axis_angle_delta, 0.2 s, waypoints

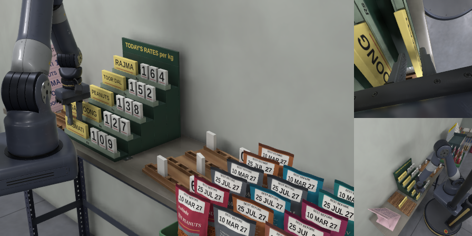R 254 278 76, -1 1 -100, -96 -29 0, 27. Base. Camera -165 -1448 762, 40 84 -37, 90 -43 -2

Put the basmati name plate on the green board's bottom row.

position: 0.0 0.0 3.1; rotation: 0.01 -0.13 0.99 8.1; gripper: 4.0
base: 0.0 0.0 0.0
